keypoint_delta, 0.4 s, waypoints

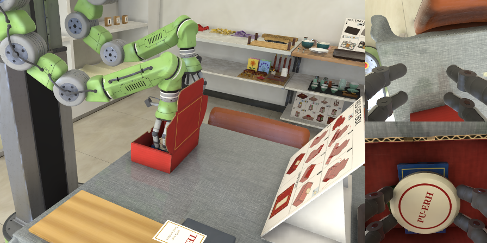R -14 507 932, 3 100 -2, 44 0 90, 68, tips 19 -43 146, 18 41 146, -18 40 146, -18 -43 147. L 61 424 1172, 16 98 -7, 81 -17 -56, 44, tips 18 30 147, 18 -30 147, -18 -30 147, -18 30 147. Base. Camera 551, 3 42 91, 100 -6 0

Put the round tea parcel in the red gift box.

R500500500495500490505500510t500494500i500507500m500507500r500494500 L500500500504499498497501503t500500500i500500500m500500500r500500500 B500500500
